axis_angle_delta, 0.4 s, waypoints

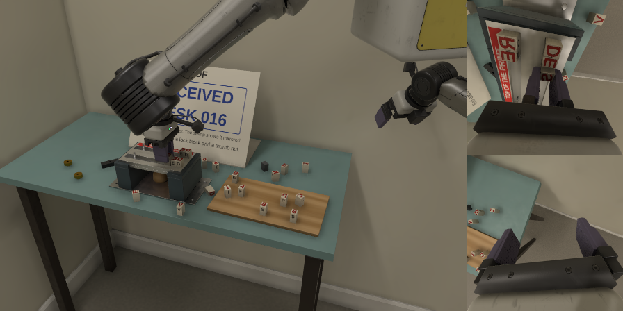R 262 -120 961, 57 0 -82, 0 -100 0, 94. L 349 507 871, 0 0 -100, -86 51 0, 18. Base. Camera -592 498 1422, 84 -17 -52, -20 -98 0

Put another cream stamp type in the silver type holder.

right position: 0.0 0.0 0.1
left position: -0.2 -0.3 -0.5; gripper: 1.3
base: 0.0 0.0 0.0
